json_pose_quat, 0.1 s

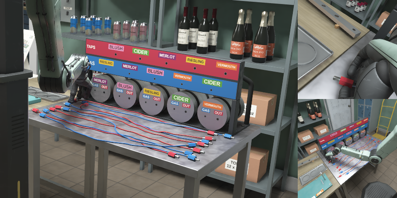R 620 336 3, -6 23 -97, 96 27 0, 16, tips 23 32 129, 23 79 131, 8 54 82, -14 50 72. Base. Camera -859 -987 558, 82 51 -25, 54 -84 7
{"arm": {"position": [0.620, 0.336, 0.003], "rotation": [0.096, -0.599, -0.791, -0.076], "gripper": 0.016, "thumb": [0.023, 0.032, 0.129], "index": [0.023, 0.079, 0.131], "middle": [0.008, 0.054, 0.082], "ring": [-0.014, 0.050, 0.072]}, "base": [0.000, 0.000, 0.000]}

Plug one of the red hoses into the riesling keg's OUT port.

{"arm": {"gripper": 0.013, "thumb": [0.023, 0.034, 0.129], "index": [0.024, 0.078, 0.130], "middle": [0.008, 0.053, 0.088], "ring": [-0.014, 0.049, 0.078]}}
